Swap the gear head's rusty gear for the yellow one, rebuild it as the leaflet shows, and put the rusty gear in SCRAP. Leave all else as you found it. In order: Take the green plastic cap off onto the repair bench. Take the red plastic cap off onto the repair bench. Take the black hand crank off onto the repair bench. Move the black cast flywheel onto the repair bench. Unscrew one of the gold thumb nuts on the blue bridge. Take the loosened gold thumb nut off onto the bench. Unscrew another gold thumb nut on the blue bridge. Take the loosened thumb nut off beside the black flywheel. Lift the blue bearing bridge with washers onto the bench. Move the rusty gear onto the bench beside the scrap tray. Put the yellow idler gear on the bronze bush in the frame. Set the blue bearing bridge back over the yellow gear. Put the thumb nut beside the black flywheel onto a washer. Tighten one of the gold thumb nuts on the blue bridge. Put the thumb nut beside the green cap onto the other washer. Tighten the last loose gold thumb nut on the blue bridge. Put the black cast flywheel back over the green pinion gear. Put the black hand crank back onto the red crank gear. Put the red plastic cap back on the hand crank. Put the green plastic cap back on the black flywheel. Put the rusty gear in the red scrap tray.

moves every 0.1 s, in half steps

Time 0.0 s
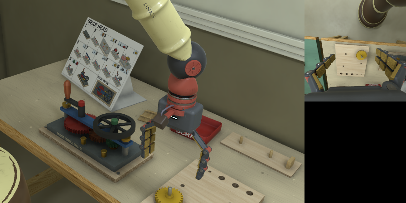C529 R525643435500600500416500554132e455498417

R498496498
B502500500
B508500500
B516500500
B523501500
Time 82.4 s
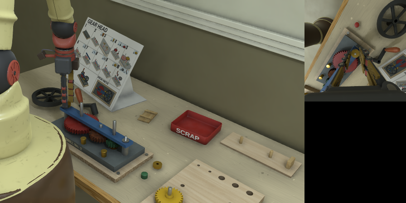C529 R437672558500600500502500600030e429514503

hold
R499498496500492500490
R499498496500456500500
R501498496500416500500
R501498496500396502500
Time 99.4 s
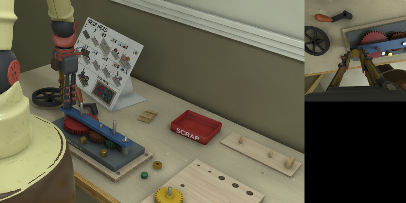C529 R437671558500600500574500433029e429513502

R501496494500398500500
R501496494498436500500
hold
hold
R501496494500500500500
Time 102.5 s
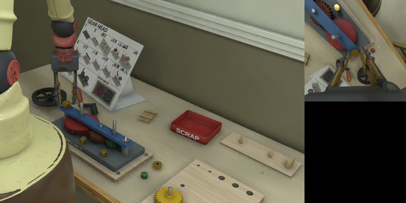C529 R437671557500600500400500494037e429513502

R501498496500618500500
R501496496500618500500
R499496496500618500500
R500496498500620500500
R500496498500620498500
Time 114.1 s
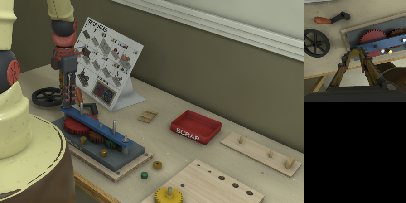C529 R437670557500600500569500428029e429513501

R501496496500398500500
R499494496500436500500
R499490496500478500500
hold
hold
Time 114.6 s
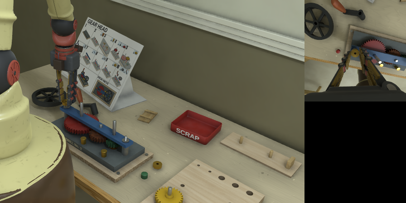C529 R437669557500600501592500460030e429512501

hold
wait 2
R501484496
R500470498500502500500
R495462503500518500500
R488464511500536500500
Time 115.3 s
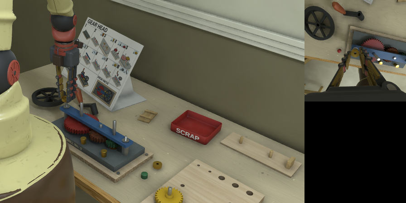C529 R437665558500600500589500455030e428509498

R479482525500552500500
R471502535500562500500
R466518538500566500500
R467522536500568500500
R470528529500568500500
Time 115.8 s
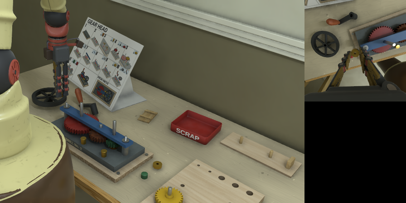C529 R430665566501600499556499417030e424514504

R475534524502568502500
R480540521504568501500
R483544516502568500500
R488548511500566500500
R492550508502566500500
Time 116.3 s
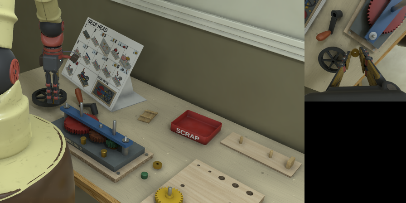C529 R423679573500600499488499401030e421524514

R495546503502562500500
R496540501502556500500
R498534498502548500500
R499530496500538500500
R500524498500526500500
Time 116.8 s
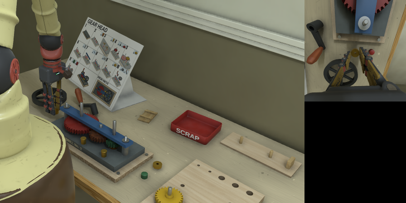C529 R422690574500600500442500418030e421532519

R500522498500518500500
R500516498
R501510496
R502502498
R502498498
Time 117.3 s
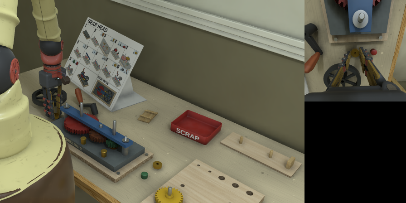C529 R422695574500600500436500423030e421536521

hold
hold
R502498498502500500525
R502496498
R502496498500500500500
R500494498
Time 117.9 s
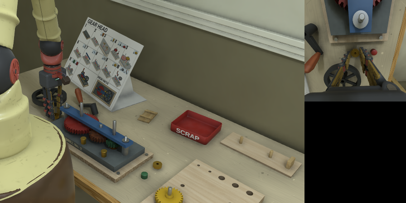C529 R422695574500600500436500423033e421536521

hold
R499490496
R501482496
R502470498
R505442495
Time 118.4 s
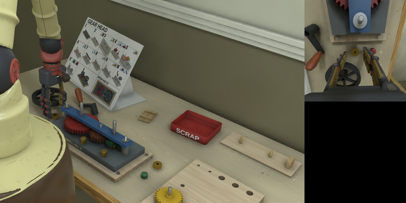C529 R422692574500600500436500423055e421533520

R510412490
R520396481
R531398466
R545410455
R557422444
